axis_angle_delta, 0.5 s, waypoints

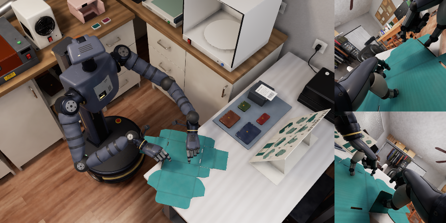R 621 -102 868, 69 2 -72, 72 3 69, 36, tips 14 12 124, 15 81 125, 6 44 75, -10 40 67, -22 39 60. L 709 3 832, 21 -31 -93, -50 78 -38, 42, tips 14 -8 124, 15 -87 125, 6 -44 75, -10 -40 66, -21 -39 60. Base. Camera 1077 -697 2418, -34 46 -82, 82 57 -1

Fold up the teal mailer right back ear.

right position: 3.1 1.2 -1.8; rotation: 0.46 -0.88 -0.12 0.1; gripper: 3.2; thumb: 0.2 0.4 0.0; index: 0.0 0.0 0.0; middle: 0.1 0.0 0.0; little: 0.0 0.0 0.0
left position: 0.0 0.0 -0.3; rotation: -0.83 0.39 0.39 0.2; gripper: 4.6; thumb: 0.3 0.4 0.1; index: 0.0 0.0 0.0; middle: 0.0 0.0 0.0; ring: 0.0 0.0 0.0; little: 0.1 0.0 -0.1
base: 0.0 0.0 0.0
